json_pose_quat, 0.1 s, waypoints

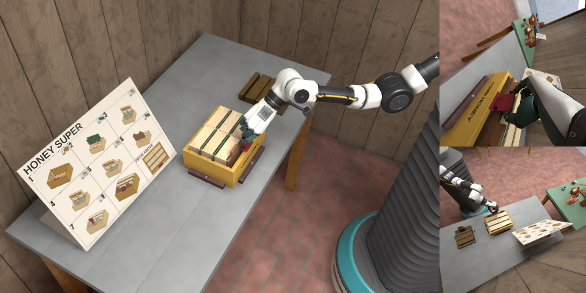R 696 -181 141, 40 -28 -87, 58 81 1, 25, tips 14 19 124, 16 74 125, 7 45 63, -10 43 55, -22 42 50. Base. Camera 898 726 1163, -8 -65 -76, -99 12 0
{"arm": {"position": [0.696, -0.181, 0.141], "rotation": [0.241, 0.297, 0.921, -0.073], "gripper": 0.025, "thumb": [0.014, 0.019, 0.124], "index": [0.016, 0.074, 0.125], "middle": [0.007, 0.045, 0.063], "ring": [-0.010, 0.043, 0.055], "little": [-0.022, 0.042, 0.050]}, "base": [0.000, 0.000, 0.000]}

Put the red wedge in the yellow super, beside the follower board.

{"arm": {"position": [0.696, -0.181, 0.122], "rotation": [0.245, 0.297, 0.919, -0.080], "gripper": 0.010, "thumb": [0.019, 0.051, 0.114], "index": [0.019, 0.042, 0.114], "middle": [0.007, 0.044, 0.063], "ring": [-0.010, 0.044, 0.055], "little": [-0.021, 0.041, 0.051]}}
